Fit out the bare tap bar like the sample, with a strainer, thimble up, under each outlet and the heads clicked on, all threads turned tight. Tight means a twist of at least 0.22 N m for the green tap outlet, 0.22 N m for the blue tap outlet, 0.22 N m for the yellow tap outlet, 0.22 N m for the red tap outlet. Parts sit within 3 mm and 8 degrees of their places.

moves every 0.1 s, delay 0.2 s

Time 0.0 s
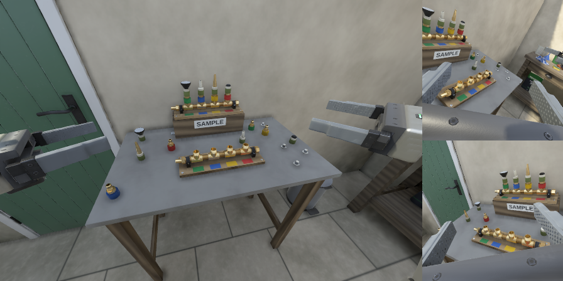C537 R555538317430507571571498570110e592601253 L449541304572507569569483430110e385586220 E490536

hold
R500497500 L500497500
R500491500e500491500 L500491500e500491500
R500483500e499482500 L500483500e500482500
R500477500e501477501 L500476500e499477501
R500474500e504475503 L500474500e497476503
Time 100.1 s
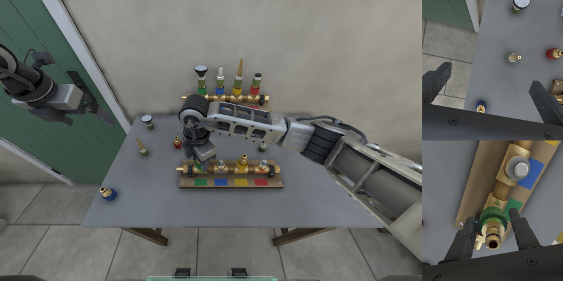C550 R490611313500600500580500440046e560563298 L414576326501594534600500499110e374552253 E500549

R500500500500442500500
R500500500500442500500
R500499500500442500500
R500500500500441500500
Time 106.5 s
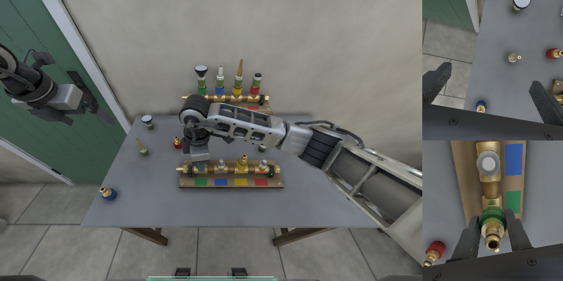C550 R490611313500600500515500401033e560567296 L414576326501594534600500499110e374552253 E500549

hold
hold
hold
R500500500500487500500
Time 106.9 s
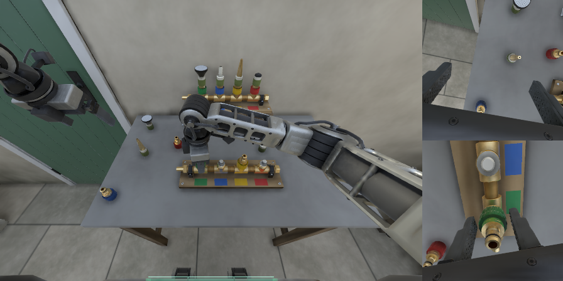C550 R490611313500600500514500401046e560567296 L414576326501594534600500499110e374552253 E500549

R500500500500466500500
R500500500500451500500
R500500500500446500500
R500500500500445500500
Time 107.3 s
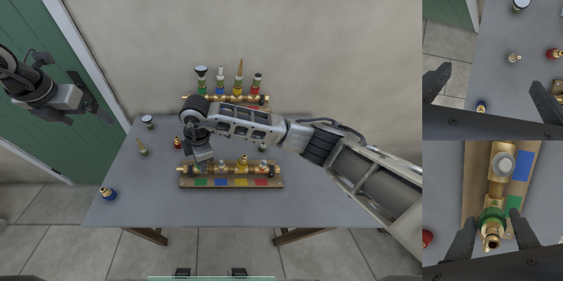C550 R490611313500600500555500416046e560565297 L414576326501594534600500499110e374552253 E500549

R500500500500445500500
R500500500500445500500
R500500500500445500500
R500500500500445500500
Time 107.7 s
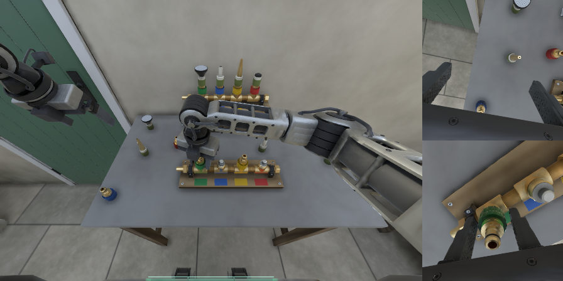C550 R490611313500600500599500483046e561560299 L414576326501594534600500499110e374552253 E500549

R500500500500445500500
R500499500500445500500
R500500500500446500500
R500500500500446500500
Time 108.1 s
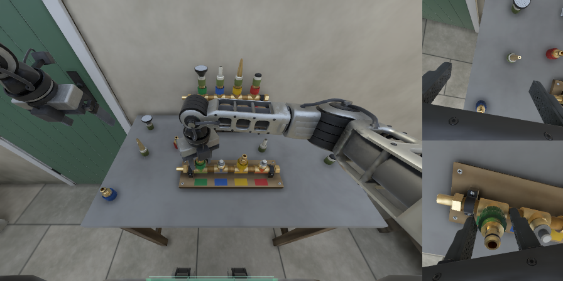C550 R490611313500600500573500569046e561555301 L414576326501594534600500499110e374552253 E500549

R500500500500445500500
R499500500500445500500
R500500500500445500500
R500500500500445500500
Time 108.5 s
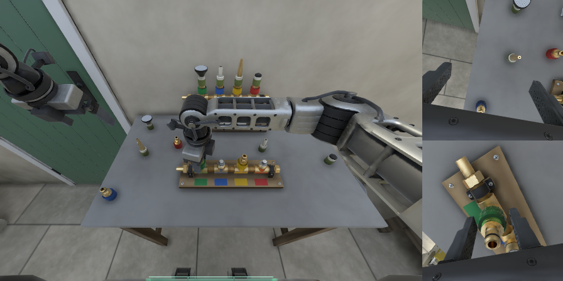C550 R490611313500600500510500600046e561552302 L414576326501594534600500499110e374552253 E500549

R500500500500445500500
R500500500500457500500
R500500500500479500500
hold
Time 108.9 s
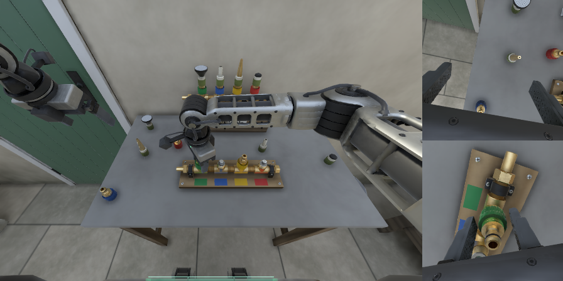C550 R490611313500600500439500579046e561549302 L414576326501594534600500499110e374552253 E500549

hold
R500500500500501500460
R500500500500500500460
R500500500500500500460
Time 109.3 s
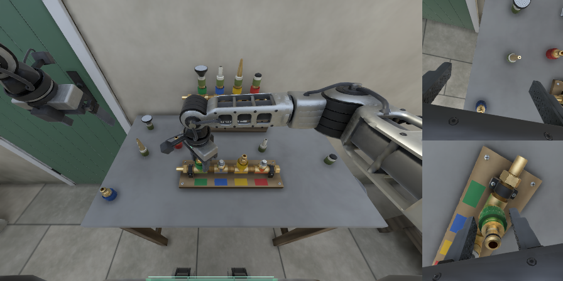C550 R490611313500600500435500576045e561548302 L414576326501594534600500499110e374552253 E500549

R500500500500500500490
R500500500500503500490
R500500500500517500490
R500500500500533500500
R501500501500542500500
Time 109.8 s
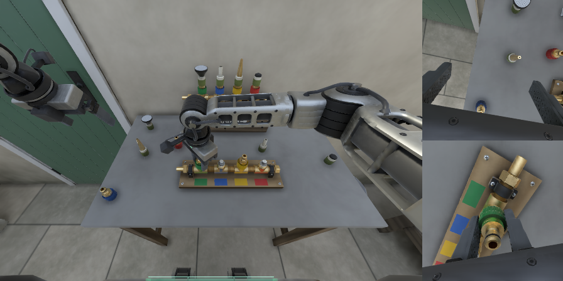C550 R490611313500600500439500579033e561549302 L414576326501594534600500499110e374552253 E500549

R501500501500545501500
R500500500500544501500
R499500500500543500500
R500500500500544500500e500509498
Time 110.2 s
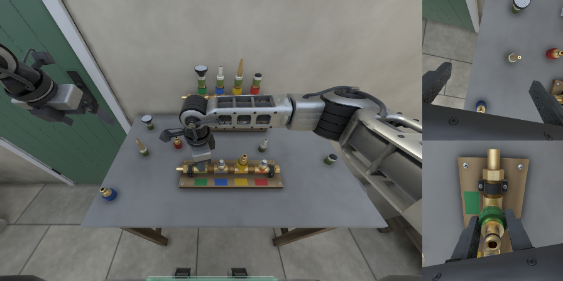C550 R490611313500600500499500600034e561551302 L414576326501594534600500499110e374552253 E500549

R500500500500542500500
R500500500500527500500
hold
hold
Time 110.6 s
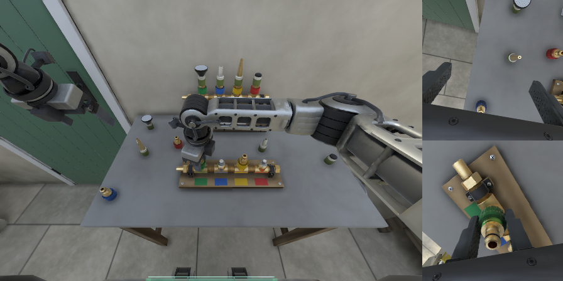C550 R490611313500600500548500588034e561554301 L414575326501594534600500499110e374552254 E500549

hold
R500500500500503500520 L500500500500500500460
L500500500500500500460
L500500500500500500460
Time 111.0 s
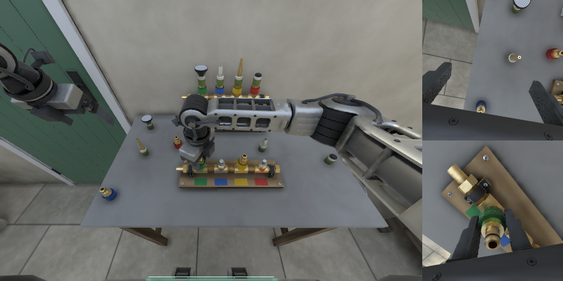C550 R490611313500600500549500587033e561554301 L414575326501594534600500499098e374552254 E500549

L500500500500500500484
hold
hold
R500493500 L505504502499498499500
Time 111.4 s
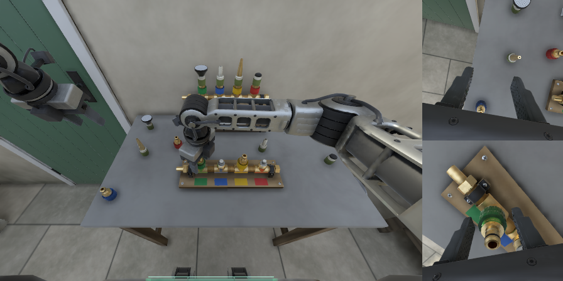C550 R490611313500600500551500586053e561554301 L414575326501594534600500499054e374552254 E500549

R501481500 L514510506498495498500
R507469501501502500500 L525517511496492497500
R516461502501505500500 L533523514493488496500
R528463504502508501500 L537526516491485495500e526516536
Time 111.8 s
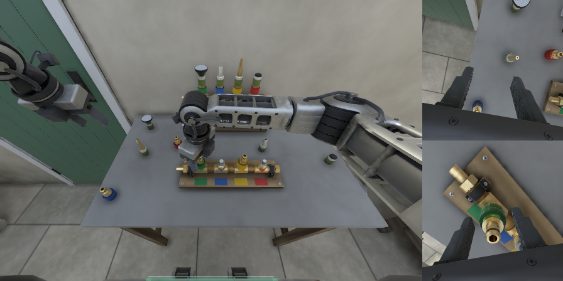C550 R491606313500600500551500586053e563550302 L418578328501595532600498504054e378557260 E500549

R539473505503510502500 L539527516491483495500e525507534
R547483505503512502500 L539527516491481496500e526504533
R550489505503513502500 L539527516491481497500e528502532
R551492506504514502500 L538526517491481498500e532505530
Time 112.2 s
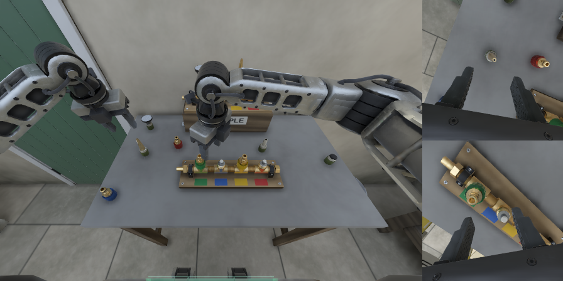C550 R504592314498600505562498578053e579544299 L434590334502598520596493527054e390562275 E500549

R551493506504515502500 L537526516491482498500
R550492506504515502500 L537526516492483499500
R550492506505515502500 L536525516493485500500
R551492506505516502500 L532522514495490501500
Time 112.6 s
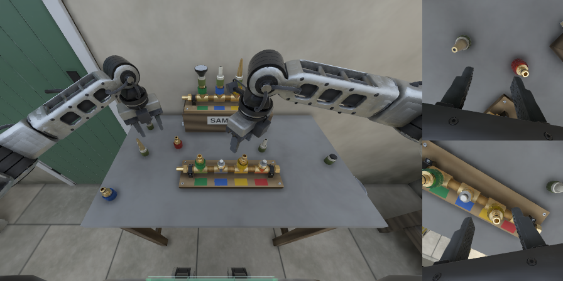C550 R526588317496599511578496563053e599543288 L451602341501600506584496554054e406565287 E500549

R551492505504516502500 L525517511
R550492505504515502500 L515510507500499500500
R550492506505515502500 L505504503
R551491506505515503500
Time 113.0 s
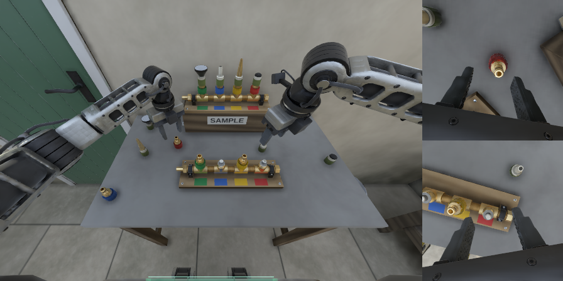C550 R551584319496598520592495540053e615541272 L464610347500600499577501564054e418567293 E500549

R551492506505515503500
R551492506504514502500
R551492506504513502500 L500500500
R552492506504513502500
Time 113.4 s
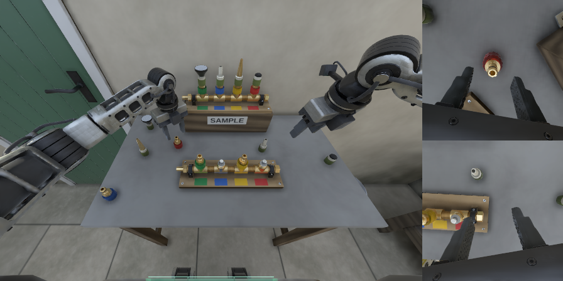C550 R574580322498596528598497518053e624538255 L464611347500600499577500564054e418567293 E500549

R552491506504512502500
R547492505503509502500
R540494504502505501500
R528496503501502500500
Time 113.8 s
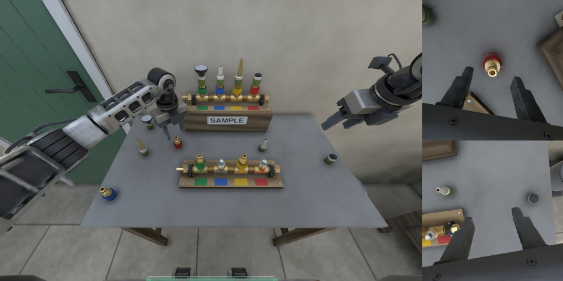C550 R593577324500594533600500502053e628535242 L464611347500600500577500564054e418567293 E500549

R512498501
hold
hold
R500500500
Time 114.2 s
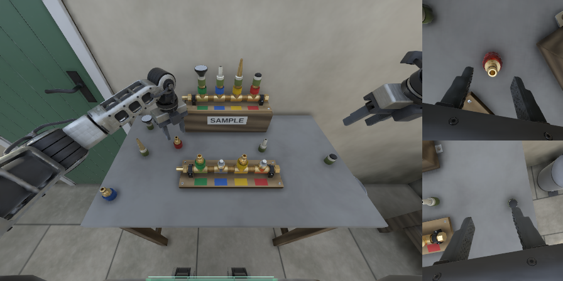C550 R603576324500594534600500500053e628535239 L464611347500600499577500564054e418567293 E500549

L500502500
L500512500
L500523500
L500530500
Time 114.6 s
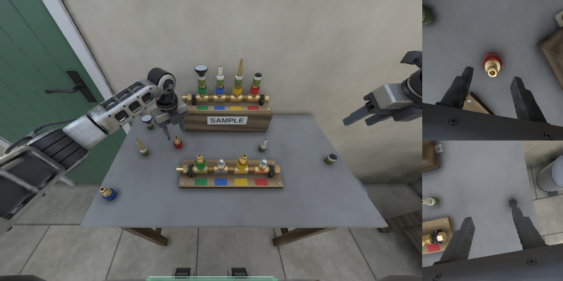C550 R603576324500594534600500500053e628535239 L464613347500600500577500564054e418567293 E500549

L500531500
L500526499501500500500
L500517500
L500509500
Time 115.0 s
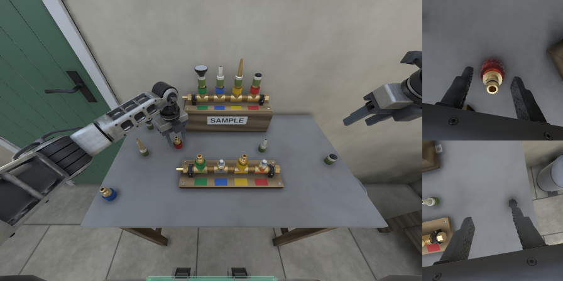C550 R603576324500594534600500499053e628535239 L464625347500600500577500564054e420572290 E500549

hold
hold
hold
L500499500500500500460
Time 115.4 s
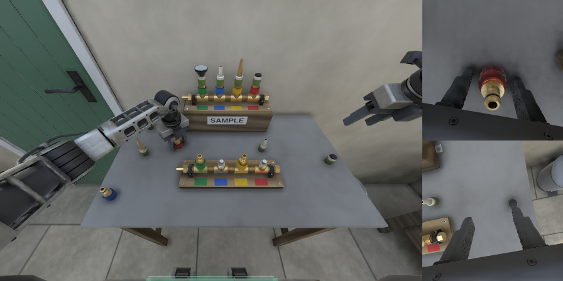C550 R603576324500594534600500499053e628535239 L464628347500600500577500564054e420572290 E500549

L500500500500500500460
L500500500500500500464
hold
L500492500
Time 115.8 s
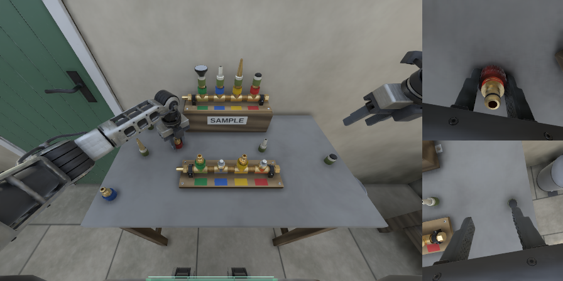C550 R603576324500594534600500499053e628535239 L464627347500600500577500564033e420572290 E500549

L500478500
L500463501500498500500
L500452500500496500500
L500446500500494500500
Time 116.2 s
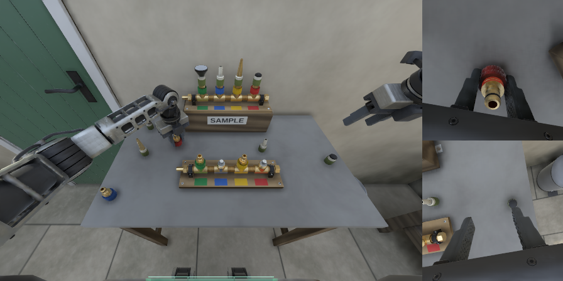C550 R603576324500594534600500499053e628535239 L464619347500600500576500565033e419569291 E500549

L500444500499492500500e495472511
L503445499499491500500e494462513
L509447496500490500500e496458513
L522458491500490500500e504462512
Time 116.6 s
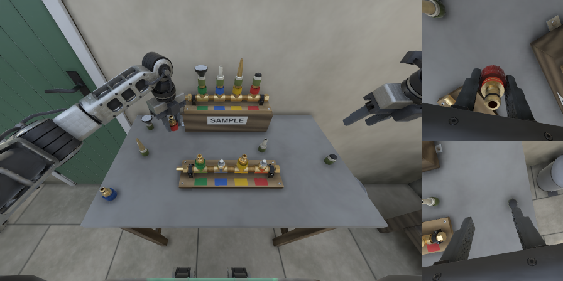C550 R603576324500594534600500499053e628535239 L465595347500600500568500573033e416557296 E500549

L537476485500489500500e512470511
L548492481500489500500e520477511
L551503479499489500500e526491509
L551508479499488499500e531501508
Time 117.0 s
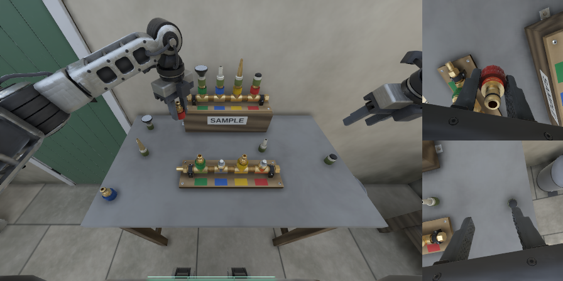C550 R603576324500594534600500499053e628535239 L479583341499600501556500583033e421543301 E500549

L551511479500488499500
L551510479500489500500
L551510479500489500500
L550509479500489500500
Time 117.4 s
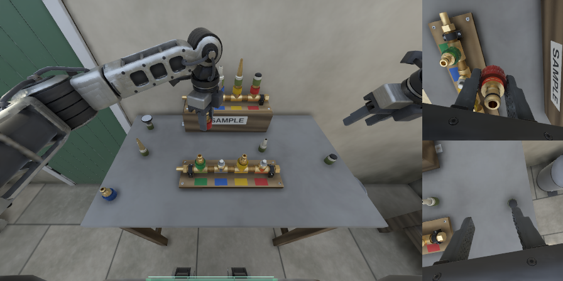C550 R603576324500594534600500499053e628535239 L501587331500600500541500591033e436545304 E500549

L550509479501489499500
L551509479501489499500
L551510479500490500500
L550510479500491500500
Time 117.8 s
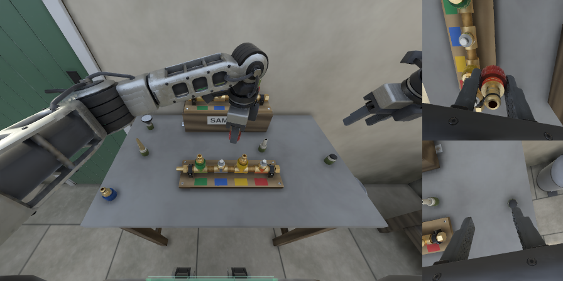C550 R603576324500594534600500499053e628535239 L523591322500600500525500597033e454547303 E500549

L548511480500492499500
L538514483500495499500
L522517489500497500500
L510514494
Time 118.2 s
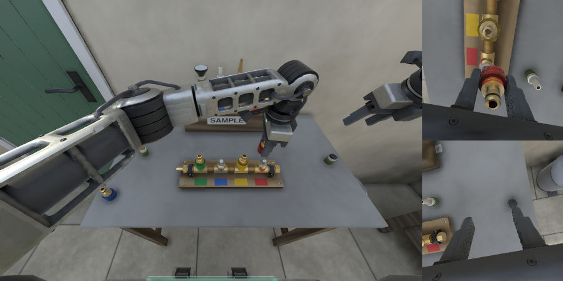C550 R603576324500594534600500499053e628535239 L543596313500600500514500599033e473548297 E500549

L503506498
hold
hold
L496504501
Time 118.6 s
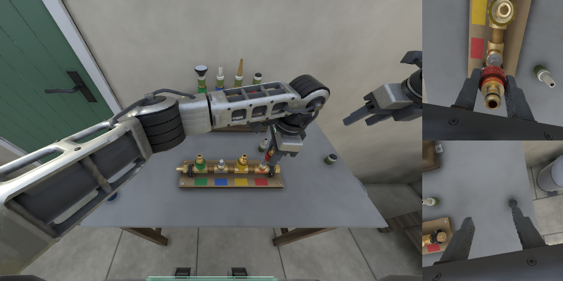C550 R603576324500594534600500499053e628535239 L546600312500600500512500599033e476549296 E500549

L492508501500499500500
L493510501
L495511501500499500500
L498512500
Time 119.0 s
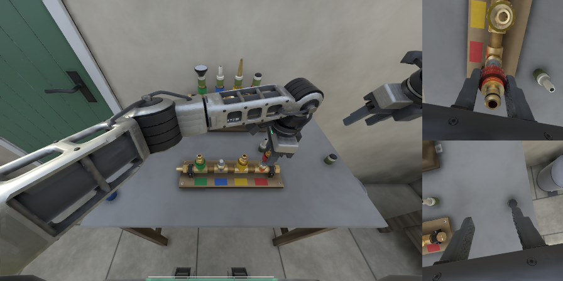C550 R603576324500594534600500499053e628535239 L544603312500600500511500599033e473551296 E500549

L499512500
L500511500
L500509500
L500507500
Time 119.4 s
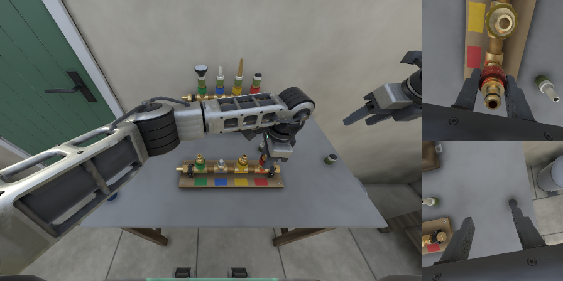C550 R603576324500594534600500499053e628535239 L543608312500600500511500599033e473553296 E500549

L500505500500504499500
L500503500500524499500
L500502500500546500500
L500502500500557500500
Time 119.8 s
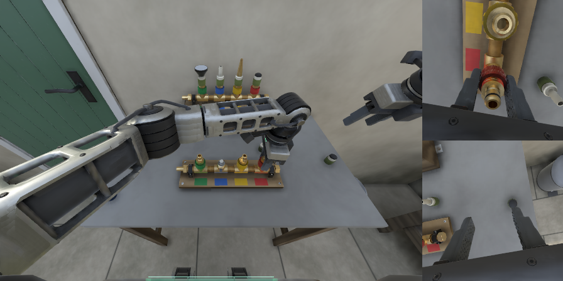C550 R603576324500594534600500499053e628535239 L543610312500600500525500597033e473554296 E500549

L500502500500559499500
L500502500500559500500
L500502500500560500500
L500502500500560500500
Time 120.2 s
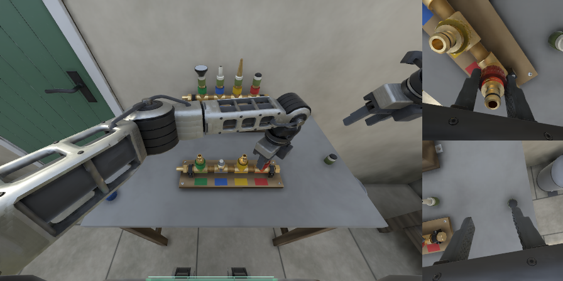C550 R603576324500594534600500499053e628535239 L543610312500600500590500544033e473551297 E500549

L500502500500559500500
L500502500499559500500
L500502500499560500500
L500502500500560500500
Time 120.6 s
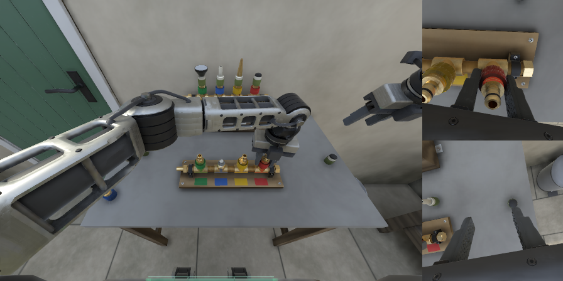C550 R603576324500594534600500499053e628535239 L543610312500600500586500449033e472549297 E500549

L500502500500559500500
L500502500499559500500
L500502500500560500500
L500502500500560500500e501501500
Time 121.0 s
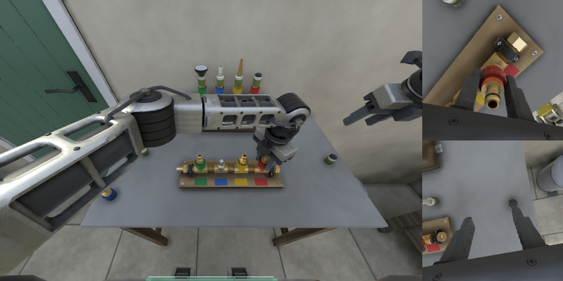C550 R603576324500594534600500499053e628535239 L543610312500600500527500404033e472547298 E500549

L500502500500559501500
L500502500500559501500
L500502500500560501500
L500502500500560501500
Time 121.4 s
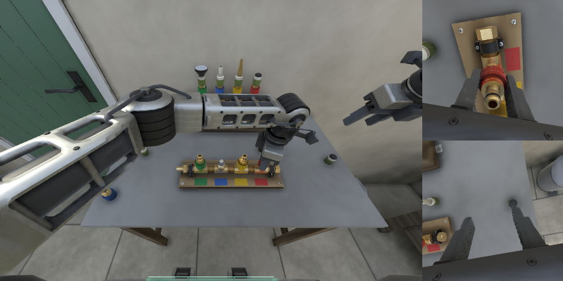C550 R603576324500594534600500499053e628535239 L543610312500600500443500418033e472547298 E500549

L500502500500559501500
L500502500500559501500
L500502500500560501500
L500502500500560500500
